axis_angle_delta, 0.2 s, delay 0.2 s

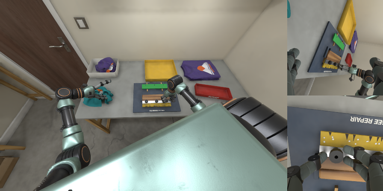R 386 -372 860, 0 0 -100, 25 97 0, 29, tips 0 -23 145, 12 23 146, -12 23 146. L 577 38 1009, 17 -85 -50, 10 -49 86, 126, tips 0 75 145, 12 -74 147, -12 -74 147. Base. Camera 116 -30 1554, 48 -22 -85, -42 -91 0

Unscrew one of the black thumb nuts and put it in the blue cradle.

right position: -0.1 0.0 0.1; rotation: -0.01 -0.01 -1.00 52.7; gripper: 2.9; thumb: 0.0 0.0 0.1; index: 0.0 0.0 0.0; middle: 0.0 0.0 0.0
left position: 0.0 0.0 0.0; rotation: 0.34 -0.94 0.01 0.1
base: 0.0 0.0 0.0
